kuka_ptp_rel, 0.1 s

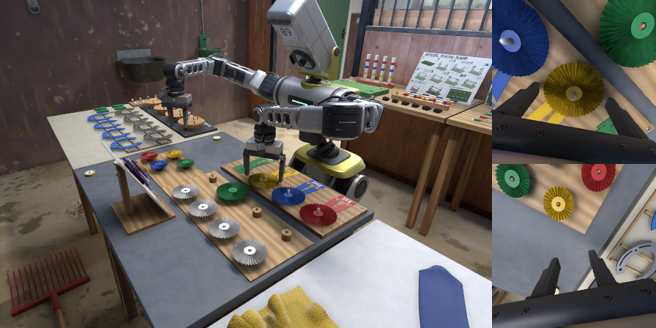R joints 131 72 -123 104 -77 93 -12, 401 -381 120, 0 0 -100, 64 -77 0, 48. L joints 104 24 -103 123 -82 77 -53, 306 44 42, 0 0 -100, 49 -87 0, 110. Torso joints 313. Base. Camera 893 721 537, -54 -71 -45, -80 60 0

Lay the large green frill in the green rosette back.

R: PTP_REL {A1 -0.03, A2 -0.06, A3 -0.01, A4 -0.06, A5 0.02, A6 -0.02, A7 -0.01}
L: PTP_REL {A1 0.80, A2 0.33, A3 0.99, A4 -2.02, A5 1.72, A6 1.26, A7 -2.32}
